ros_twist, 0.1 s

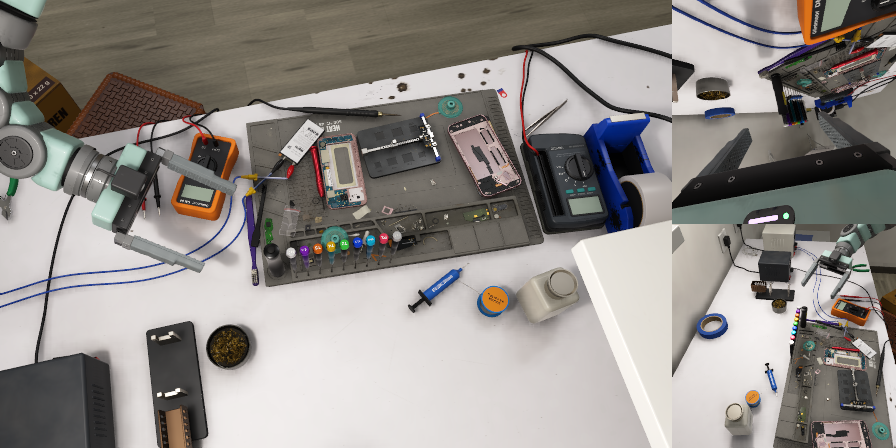R 534 -183 126, 47 80 -37, -86 51 0, 110. Base. Camera 869 -82 864, -37 8 -93, 23 97 0

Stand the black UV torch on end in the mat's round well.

finished: true
